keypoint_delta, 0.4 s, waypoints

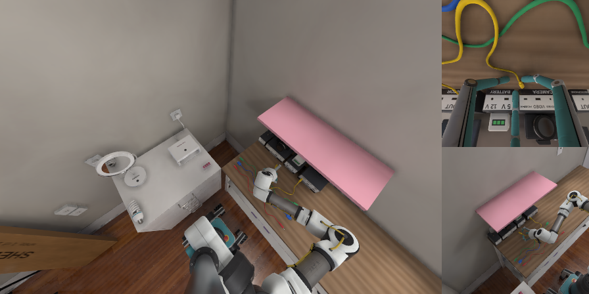R 373 979 330, 52 74 42, -26 -33 91, 33, tips 0 -22 199, 20 12 199, -21 12 200. Base. Camera 1760, 0 88 47, 100 0 0

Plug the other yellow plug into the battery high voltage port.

R502484494514472544482469538t500500500i499500499m500500500 B500500500
